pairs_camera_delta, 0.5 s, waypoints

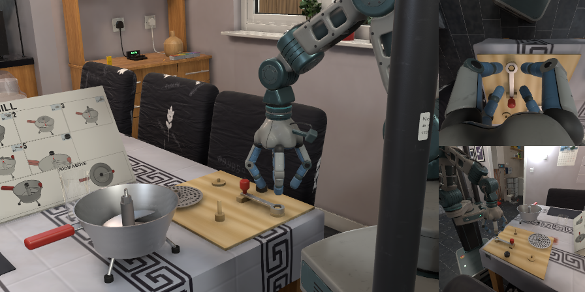R 139 85 1192, 2 95 31, -100 0 7, 56, tips 0 -38 158, 37 0 157, 0 38 157, -38 0 157. Camera 550, -3 -95 -31

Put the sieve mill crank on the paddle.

position x=+1 y=+44 z=+15 rotation rx=+0.1 ry=+0.0 rz=+0.0 grip=-13 thumb thumb_x=+0 thumb_y=+7 thumb_z=-1 index index_x=-5 index_y=+0 index_z=-1 middle middle_x=+0 middle_y=-7 middle_z=-1 ring ring_x=+6 ring_y=+0 ring_z=-1
